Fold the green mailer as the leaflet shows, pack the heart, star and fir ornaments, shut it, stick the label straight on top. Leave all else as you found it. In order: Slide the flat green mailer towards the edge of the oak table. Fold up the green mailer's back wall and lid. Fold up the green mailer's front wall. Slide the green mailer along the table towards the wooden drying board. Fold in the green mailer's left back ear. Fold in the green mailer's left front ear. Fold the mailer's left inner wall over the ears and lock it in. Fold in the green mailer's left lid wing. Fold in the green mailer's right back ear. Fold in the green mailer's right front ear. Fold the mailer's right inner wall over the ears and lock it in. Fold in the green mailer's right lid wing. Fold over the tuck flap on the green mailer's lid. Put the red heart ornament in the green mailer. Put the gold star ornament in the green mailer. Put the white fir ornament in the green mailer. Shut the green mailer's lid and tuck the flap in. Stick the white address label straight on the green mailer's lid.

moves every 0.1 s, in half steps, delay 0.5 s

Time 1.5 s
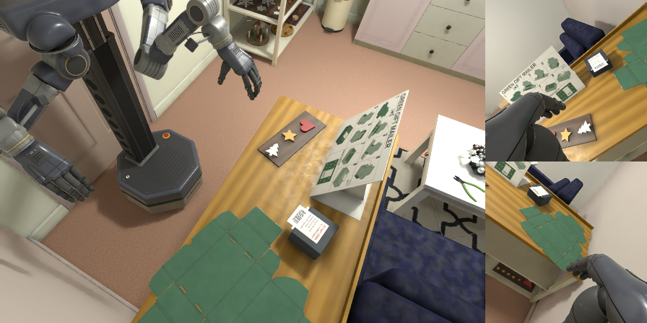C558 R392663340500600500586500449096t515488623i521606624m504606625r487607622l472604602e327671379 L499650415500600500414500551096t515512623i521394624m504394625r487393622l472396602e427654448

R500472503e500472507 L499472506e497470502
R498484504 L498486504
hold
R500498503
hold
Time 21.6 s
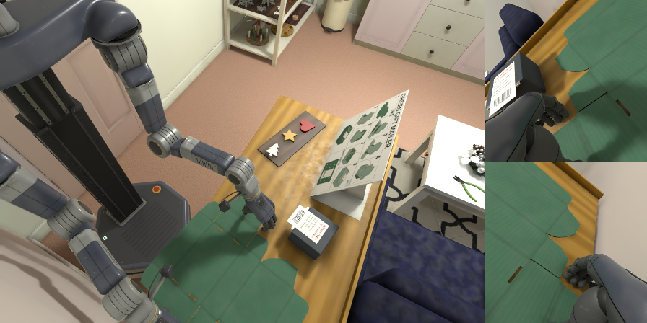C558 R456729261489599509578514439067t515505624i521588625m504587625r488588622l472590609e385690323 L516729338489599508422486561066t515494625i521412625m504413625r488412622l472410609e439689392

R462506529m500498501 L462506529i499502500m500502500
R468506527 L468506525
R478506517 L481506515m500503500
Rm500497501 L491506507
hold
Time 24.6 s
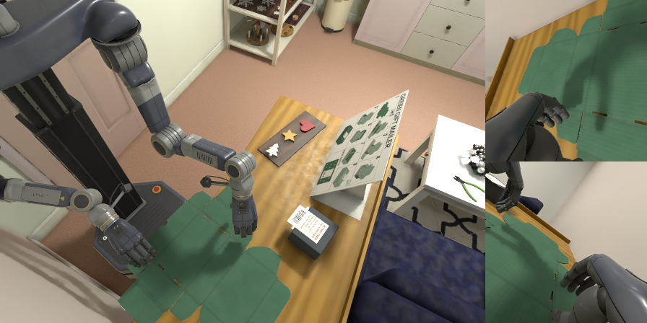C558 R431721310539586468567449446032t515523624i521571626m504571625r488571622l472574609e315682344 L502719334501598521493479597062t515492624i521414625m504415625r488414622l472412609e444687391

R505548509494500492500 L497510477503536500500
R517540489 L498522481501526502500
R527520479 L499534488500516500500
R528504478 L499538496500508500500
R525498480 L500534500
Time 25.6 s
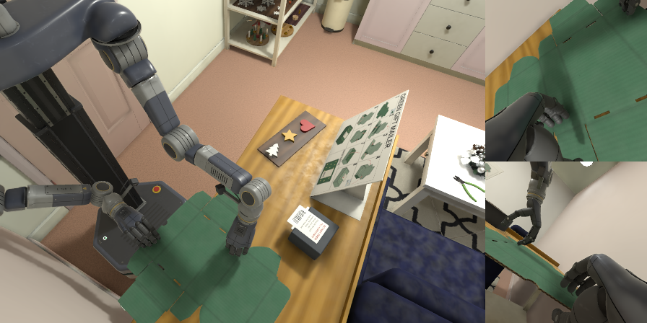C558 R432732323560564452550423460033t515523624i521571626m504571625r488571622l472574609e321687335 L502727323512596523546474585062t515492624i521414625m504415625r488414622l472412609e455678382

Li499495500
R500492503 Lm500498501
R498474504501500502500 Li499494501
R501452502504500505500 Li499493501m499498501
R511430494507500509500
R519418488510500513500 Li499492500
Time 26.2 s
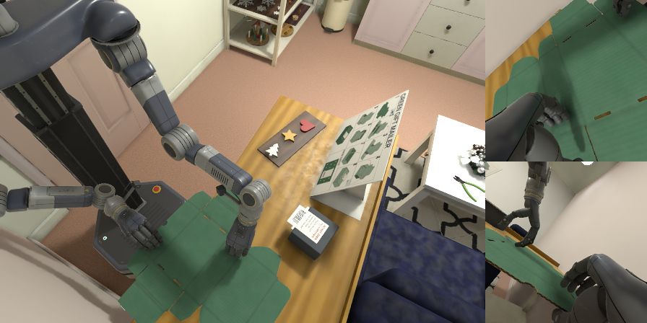C558 R434731321559564452550424460033t515523624i521571626m504571625r488571622l472574609e322687335 L502728322512597521547476585060t515492624i521417625m504416625r488414622l472412609e455678382

R525414480511500511500t500501500e497496532 Lm500497500
R532416475511500511500t500502500 Li499492500
R538418471510502513500 Li500491500
R543422467508500514500t500504500
R548430460510500513500t501504500 Li500491500
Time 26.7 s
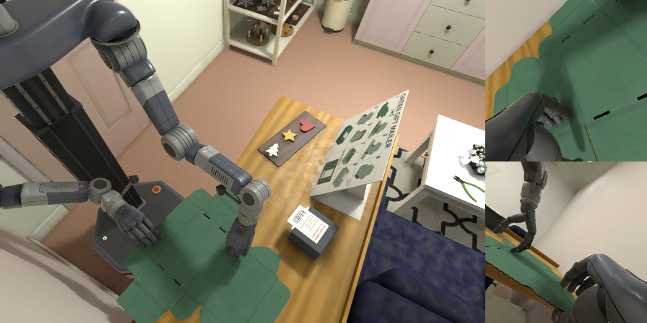C558 R435722321557568454553427457034t515522624i521571626m504571625r488571622l472574609e318685337 L502727323512597521547476585061t515492624i521417626m504415625r488414622l472412609e455678382

R552438459510500513500t501505500
R552448459509498511500 Li500490499
R547458463507498509500 Lm500500501
R538470471506500508500t501504499
R517488489 Li499490500
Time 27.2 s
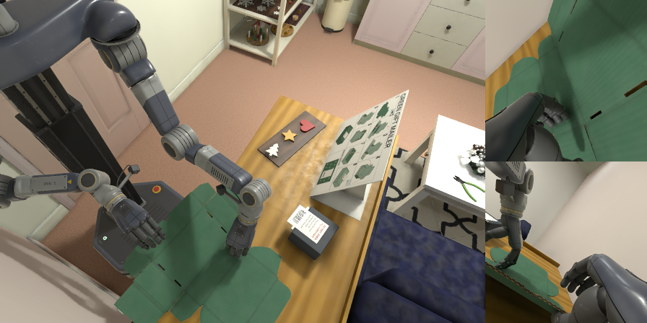C558 R443699314547579461561439450036t514520625i521571626m504571625r488571622l472574609e325689343 L502727323512597521547476585062t515492624i521416626m504414625r488414622l472412609e455678382

R483514514498500497500
R456536534493500491500t501503499 Lm500501501
R446550545490500487500
R444560546490500487500t501501500 Li500490499
R448568543489500489500t501500500
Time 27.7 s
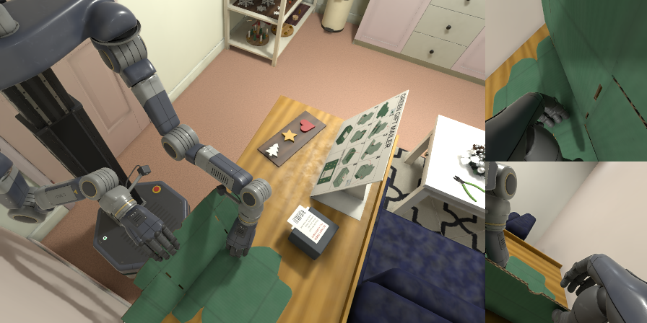C558 R456687304540586468567449445033t514522625i521571626m504571625r488571622l472574609e350696335 L502727322512597521547476585063t515492624i521415625m504413625r488414622l472412609e455678382

R455576540487500487500e427464507 L498512507m500501500
R461580535489500486500t501499500e451474490 L496500508m500502500
R467580529490500487500t500498500 L495488509504500499500
R472574522491500489500 L493474508m500501500
R476568518493500488500 L499458508500496500500i500504501m500499500
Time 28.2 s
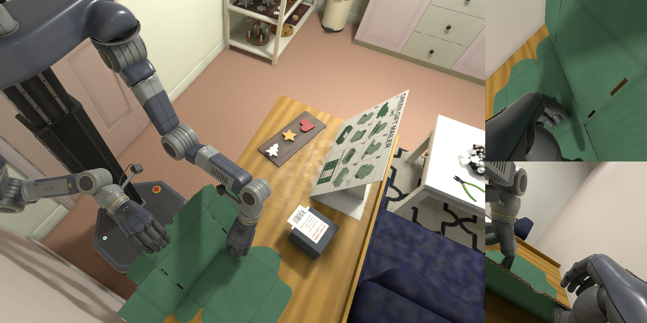C558 R446696312546581463562441449031t515525624i521571626m504571625r488571622l472574609e329690342 L502727323512597521547476585063t515492624i521415626m504413626r488414622l472412609e455678382

R479564516493500488500 L506446511496486501500i500508501m500499500
R476556518494500492500 L513436510492478503500
R465542530496502495500 L516434511491472505500i500505500
R459520535 L520436510488468504500e499496493
R467490529 L517444509490472503500
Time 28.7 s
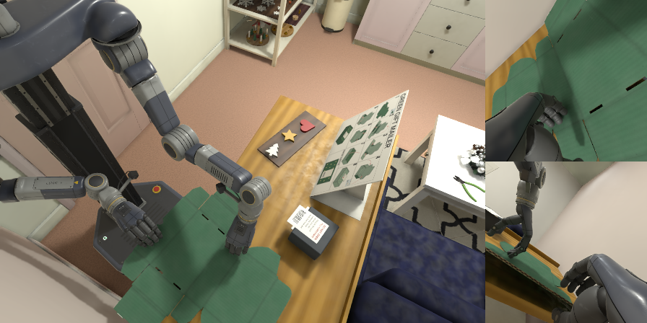C558 R436718321555571455555429456033t516523624i521571626m504571625r488571622l472574609e317684340 L502725324512597522547475585066t515492624i521406625m504415626r488414622l472412609e455679383

R481474518500500500500 L509458505494480502500
R492484506 L504480502497490502500
R498496501
L501500502500500500500
hold
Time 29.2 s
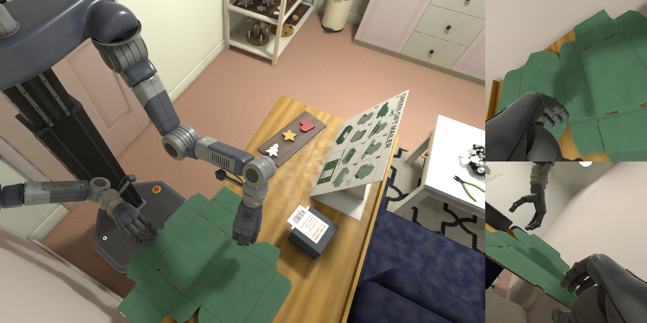C558 R428730327559564452550423459033t516523624i521571626m504571625r488571622l472574609e318685336 L506708326505598516528483594062t515492624i521414626m504414626r488414622l472412609e455678382

hold
hold
L496498501
hold
hold
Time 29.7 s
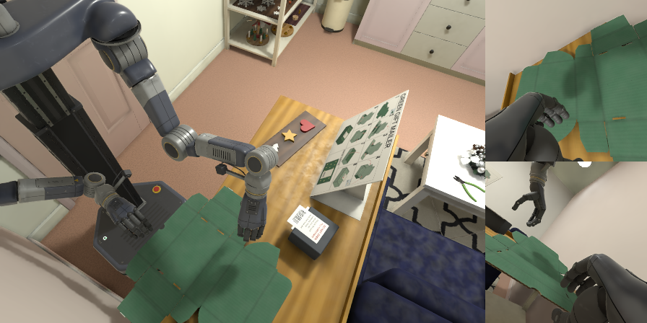C558 R425727329559564452550424459033t516523624i521571626m504571625r488571622l472574609e315683336 L507703326502599514519486597062t515492624i521415625m504414626r488414622l472412609e456678382

hold
R504480495500504500500t499506501i500493500m500493500r500493500l500493500 L508498497497488500500
R513464485499508498500t499511501i500487500m500488500r500487500l500488500 L518496491493474498500
R538470471495506496500t500511500i500487500m500487500r500488500l500488500 L523494484493468498500
R564486458492504493500t501506498i500496499m500498499 L525494483492468499500
R579500451491502489500t502519493i500490496m500494497 L526494482492466499500
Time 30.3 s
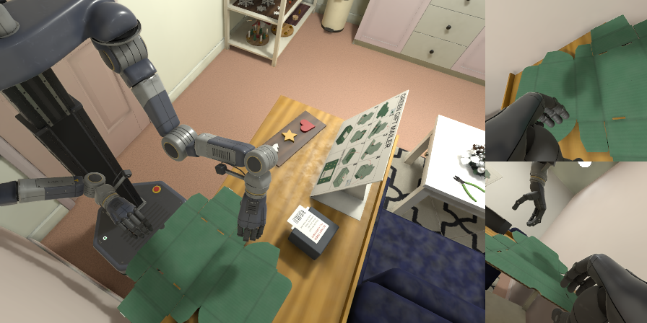C558 R425727329559564452550423459033t516523624i521571626m504571625r488571622l472574609e315683336 L507703326503599514519486597062t515492624i521415625m504414626r488414622l472412609e455678382

R582506449490500487500t500503499i500497499m500498499 L525494480490466497500
R580508450490500490500t501513496i500491498m500494499 L525492480492466496500
R576510454491500492500t503521490i499486495m500493498 L522494480493466498500
R557522463494500492500t504528485i499483492m500491496 L522494480492466499500
R536534477t500491503i500503501m500503502 L524494479490468497500
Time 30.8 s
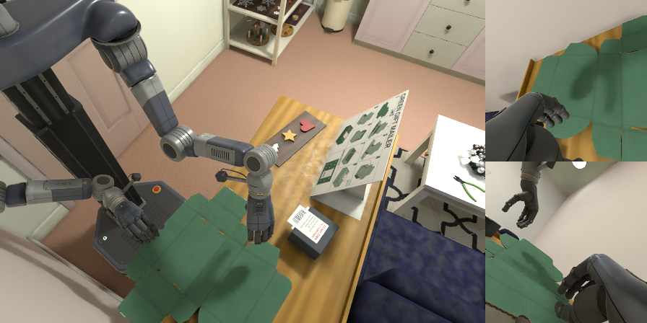C558 R436721321559560446545420460010t515534624i521558625m504560625r488558622l472560609e321687337 L513702323501600508494492599062t515492624i521415625m504414626r488414622l472412609e455678381

R515536491499500498500t500489504i501504501 L522492480492470496500
R502530499t501489504 L519494482493472498500
R497516502 L510496490496484498500
hold
R498510501t500490503 L500500500500500500500
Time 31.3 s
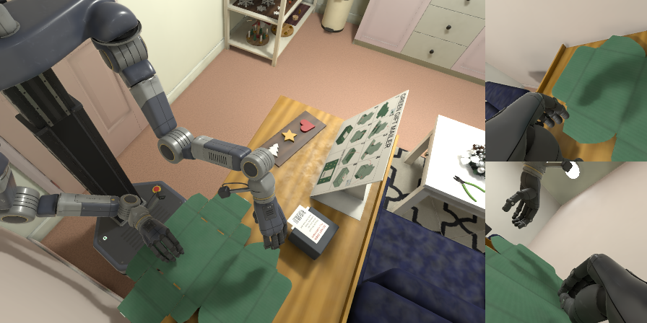C558 R456726309564551442538414466000t514547620i518554624m504552623r488558622l472560609e340694335 L520700316500600501462500592062t515492624i521415625m504414626r488414622l472412609e453678380

Rt500489504i500499500
Rt501487504 L500502500
Rt501486504 L507520492500498500500
Rt501485504 L516538485500496500500
Rt501483504 L521552481500494500500
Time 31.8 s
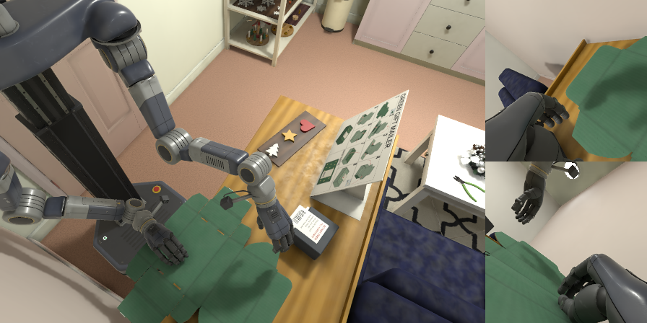C558 R457730308564550442537413467000t515544622i521558625m504556625r488558622l472560609e345695335 L524699313502600497448504585062t515492624i521415625m504414626r488414622l472412609e452677378

Rt501482504 L522558480500494500500
Rt501481504 L519556482500496500500
Rt502480504 L513546490499496498500
Rt502479504 L495522504
Rt502478504 L479496516500500500500
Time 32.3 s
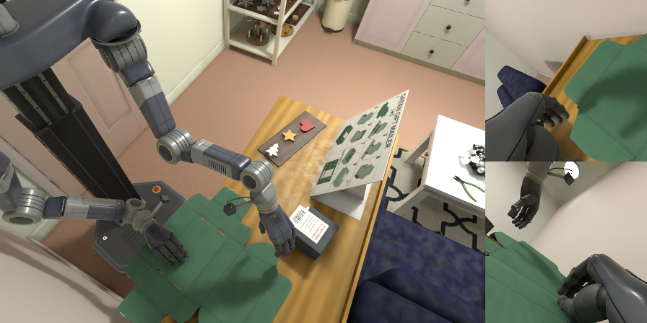C558 R457730308565550442537413467000t515543623i521557625m504556625r488558622l472560609e345695334 L526705311502600497446504584062t515492624i521415625m504414626r488414622l472412609e452677378

Rt502477504 L473468521500504500500
Rt502476504 L472450522500506500500
Rt502476504 L465442527500508500500
Rt502475504 L459440532501510502500i501506500
Rt502474504 L451442541504516502500
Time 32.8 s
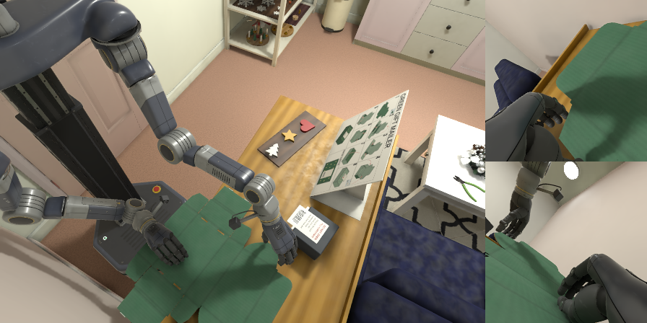C558 R457729308565549442536413467000t515542623i521557625m504556625r488558622l472560609e345695335 L528716308502600497443504582063t515492624i521414625m504414626r488414622l472412609e453676378

L444446549504524502500i502508500e486514511
Rt502473504 L445454553501532502500e488512514
Rt502472504 L445464553501536502500i501505501
L445476553501538502500
Rt502471503 L447484552501538502500
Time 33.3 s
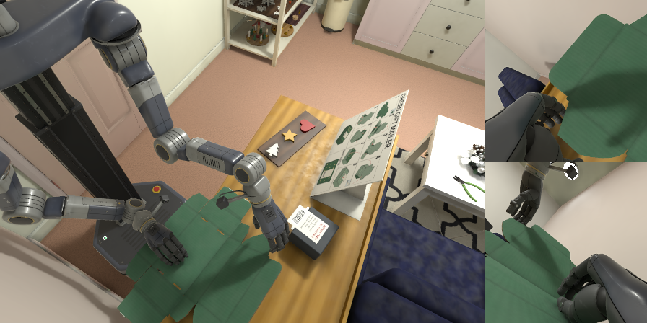C558 R458729308565549442536413467001t515541623i521557625m504556625r488558622l472560609e345695334 L520701316503600496448505586064t515492624i520411625m504414626r488414622l472412609e449680381

Rt503471503 L447492549502538503500
L447498546504538502500
Rt503471503 L450508539506538501500i500502500
Rt503471503 L453518531508536501500i500501500
Rt503470504 L458532518513534500500
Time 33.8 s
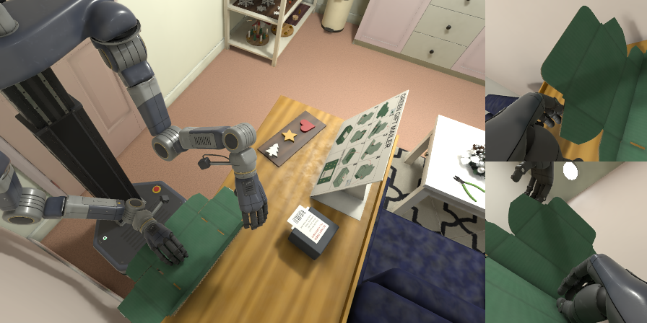C558 R458729308565549442536413467002t515539624i521557625m504556625r488558622l472560609e345695334 L504691330502600496477504597062t515492624i521416626m504414626r488414622l472412609e446684386

L465546504514534499500i500499500
L477556493518532496500
Rt503470503 L488564484519530495500i500498499
L499570476518528494500i500498499
L508568471518524494500
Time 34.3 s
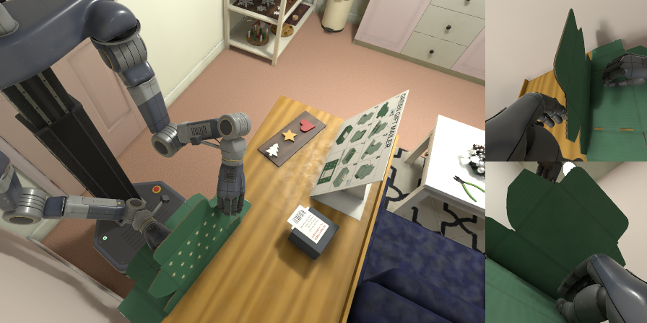C558 R458728308565549441536413467003t515538623i521557625m504556625r488558622l472560609e345695335 L491693341501600501512499599061t515492624i521417626m504414626r488414622l472412609e444687391

Rt503469502 L513556472515514493500i500497500
L514544479512508493500
L509524488i501497501
hold
L501504502
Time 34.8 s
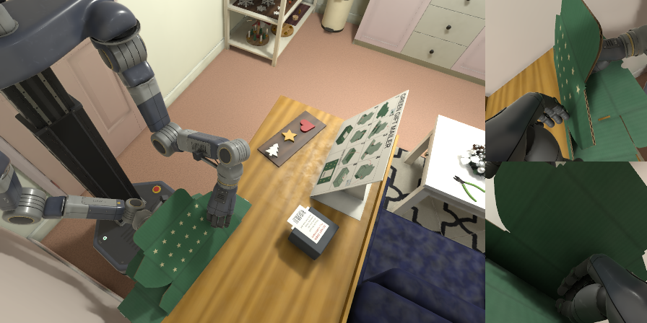C558 R458728308565549441536413467003t515538625i521557625m504556625r488558622l472560609e345695334 L487710338507598517540482590061t515492624i521418625m504414626r488414622l472412609e443688393

Rm500501500 Li501497500
L502502503t500504500i501493500m500496500r500497500
L517500502498498501500i502492500l501499500
L535496503497498502500t500503500
L559492510492496503500i501496500
